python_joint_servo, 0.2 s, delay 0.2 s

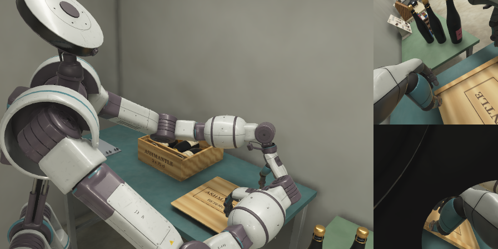R joints 58 24 -45 80 97 -96 -83, 624 -32 102, -14 21 -97, -56 79 25, 34, tips 21 31 154, 30 85 155, 6 85 154. L joints 68 23 -47 69 60 -78 -24, 823 122 103, -15 18 -97, -58 78 23, 33, tips 21 -31 153, 30 -85 155, 6 -85 154. Torso joints 535. Base. Camera 183 -1071 930, 20 90 -38, 98 -20 4
right.servo_j([1.017, 0.424, -0.786, 1.390, 1.689, -1.672, -1.457])
right.gripper.move(0.034)
right.move_thumb(0.021, 0.031, 0.154)
right.move_index(0.030, 0.085, 0.155)
right.move_middle(0.006, 0.085, 0.154)
left.servo_j([1.190, 0.408, -0.824, 1.196, 1.045, -1.353, -0.426])
left.gripper.move(0.033)
left.move_thumb(0.021, -0.031, 0.153)
left.move_index(0.030, -0.085, 0.155)
left.move_middle(0.006, -0.085, 0.154)
torso.move(0.535)
base.move(0.000, 0.000, 0.000)

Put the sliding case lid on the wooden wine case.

right.servo_j([1.014, 0.418, -0.794, 1.381, 1.686, -1.677, -1.475])
right.move_thumb(0.021, 0.030, 0.154)
right.move_index(0.030, 0.086, 0.155)
left.servo_j([1.190, 0.404, -0.836, 1.199, 1.026, -1.351, -0.422])
left.move_index(0.030, -0.084, 0.155)
